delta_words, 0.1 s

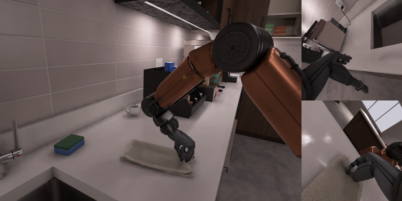R 124 357 523, 1 100 0, 93 -1 -36, 0, tips 13 34 102, 14 48 104, 6 38 53, -8 36 47. L -83 251 -142, 0 100 0, 96 0 28, 81, tips 13 10 103, 18 -89 104, 3 -89 105, -11 -90 102. Camera 372, 1 28 96, 100 -3 0

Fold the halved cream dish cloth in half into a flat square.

R left 2 down 2t505533478i508466477m500500500r500500500 L right 0
